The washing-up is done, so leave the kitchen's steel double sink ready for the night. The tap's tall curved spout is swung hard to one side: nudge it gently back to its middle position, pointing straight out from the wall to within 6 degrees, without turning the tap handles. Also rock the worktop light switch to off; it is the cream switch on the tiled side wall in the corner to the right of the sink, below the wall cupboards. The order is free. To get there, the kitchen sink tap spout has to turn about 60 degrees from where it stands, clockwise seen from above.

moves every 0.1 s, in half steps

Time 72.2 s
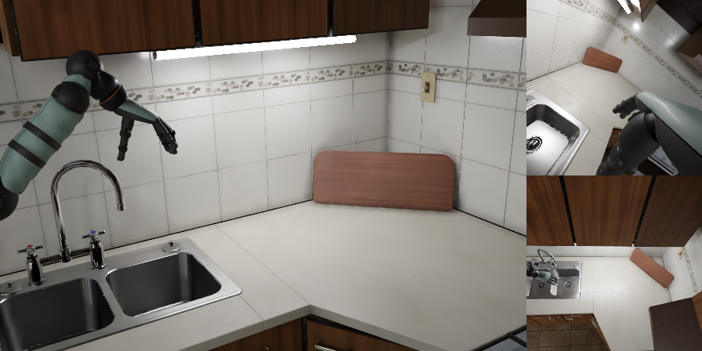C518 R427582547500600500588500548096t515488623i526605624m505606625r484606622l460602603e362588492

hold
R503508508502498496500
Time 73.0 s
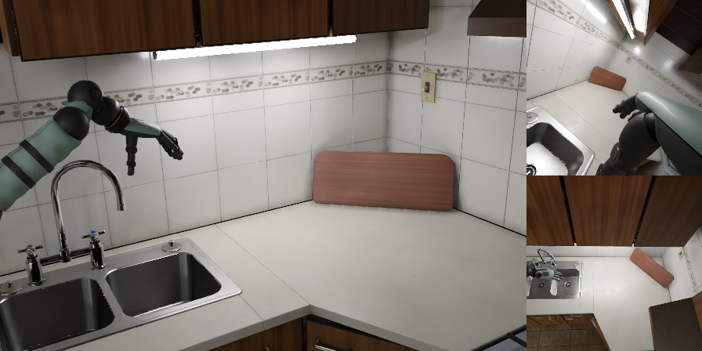C518 R427593560511598517579482558096t515488623i526605624m505606625r484606622l460602603e355592487

R487518519510492499500e501500488
R485520519510492501500
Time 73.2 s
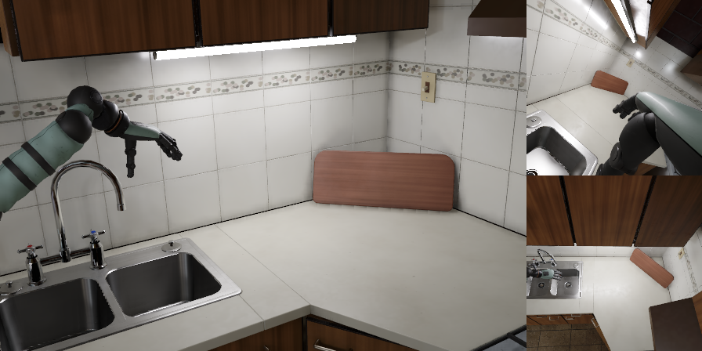C518 R426595562510597520577479560096t515488623i526605624m505606625r484606622l460602603e355592485

R484520521510490501500
R474524526514486501500
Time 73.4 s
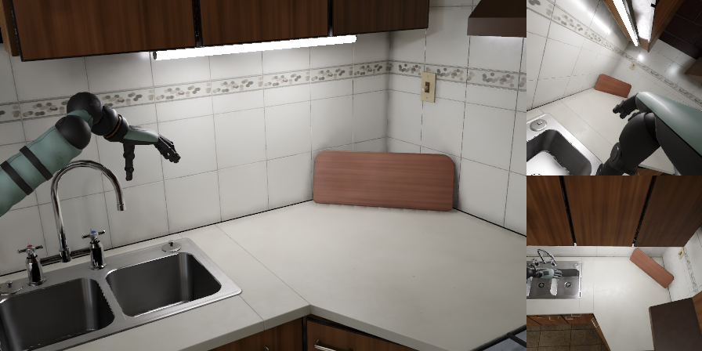C518 R424597565509596525575477562096t515488623i526605624m505606625r484606622l460602603e354593485

R453536537520480505500
R433544539521476510500
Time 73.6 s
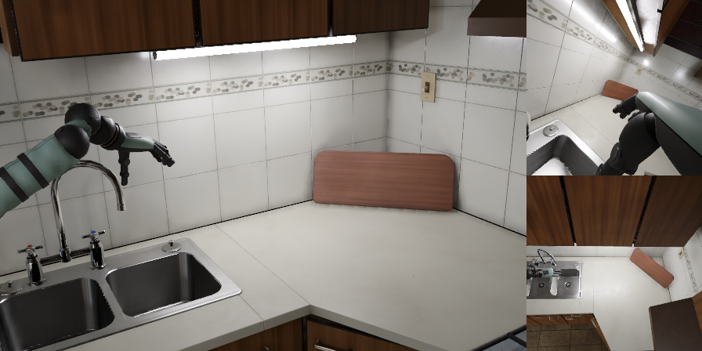C518 R417601570504594533570474566096t515488623i526605624m505606625r484606622l460602603e351595483

R431538535523474514500
R436530526521478514500
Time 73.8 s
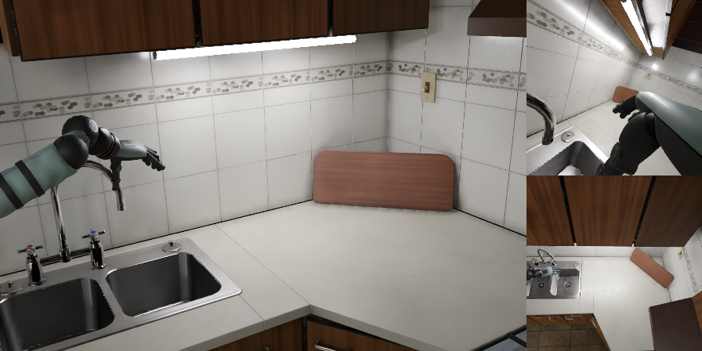C518 R410605574496591540565472571096t515488623i526605624m505606625r484606622l460602603e349596481

R449522516515484511500
R465514510509490509500
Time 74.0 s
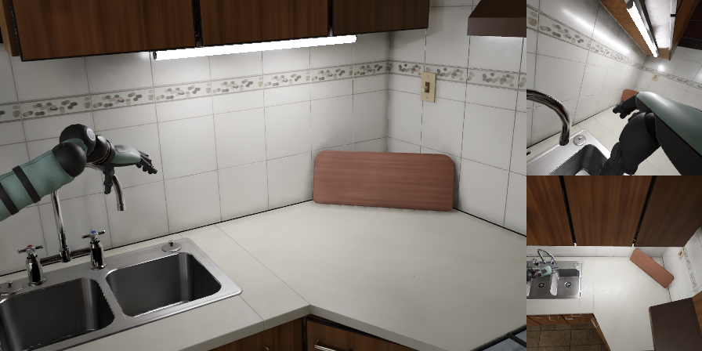C518 R404607575491589544562470572096t515488623i526605624m505606625r484606622l460602603e346597479

hold
R498500500
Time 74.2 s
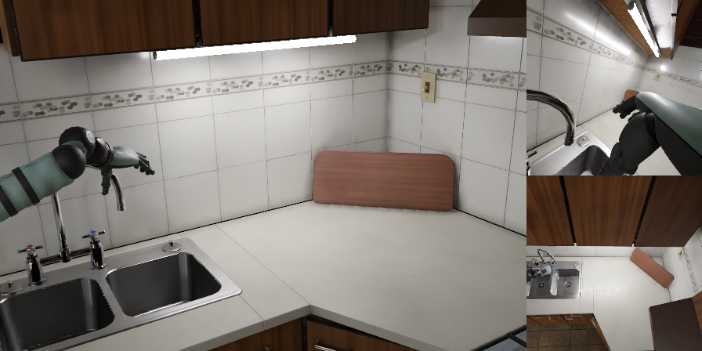C518 R403607575489588545562470573096t515488623i526605624m505606625r484606622l460602603e346597478

hold
hold
R499502516500496500500
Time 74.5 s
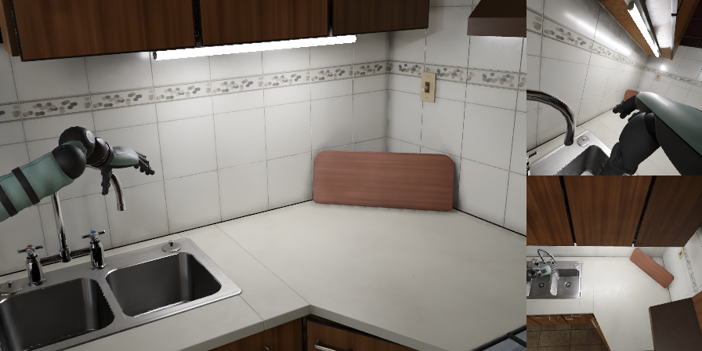C518 R403607575489588545562470573096t515488623i526605624m505606625r484606622l460602603e346597478

R493504540500494500500
R483504565500490500500
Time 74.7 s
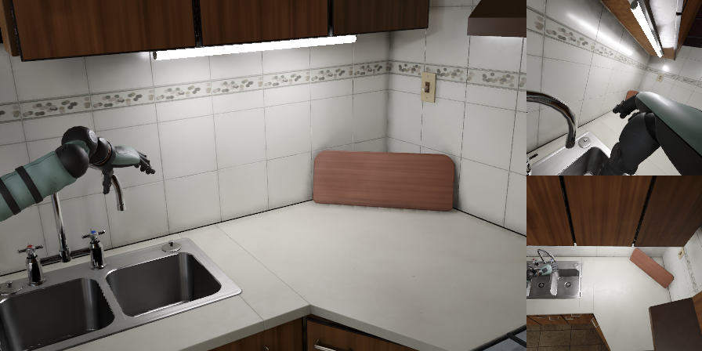C518 R403608580488588545560470574096t515488623i526605624m505606625r484606622l460602603e347596481

R474508586500486500500
R465510594500486500500
